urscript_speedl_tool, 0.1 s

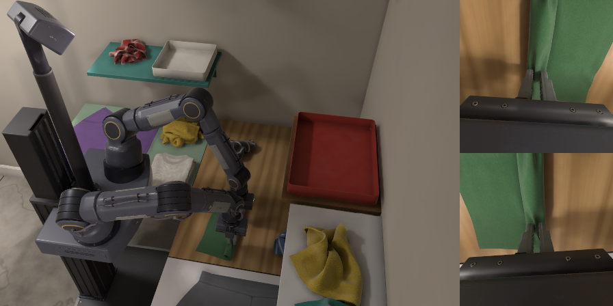R -19 1370 927, 0 100 0, 98 0 -22, 9. L 9 1372 1048, 0 100 0, -97 0 22, 11. Base. Camera 2154, -1 70 72, 100 2 0

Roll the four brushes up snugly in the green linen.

speedl(in_tool([0.000, 0.000, 0.000, 0.00, 0.00, 0.00]), a=5) # right
rq_move(234) # right
speedl(in_tool([0.000, 0.000, 0.000, 0.00, 0.00, 0.00]), a=5) # left
rq_move(233) # left
set_base([0.000, 0.000, 0.00])
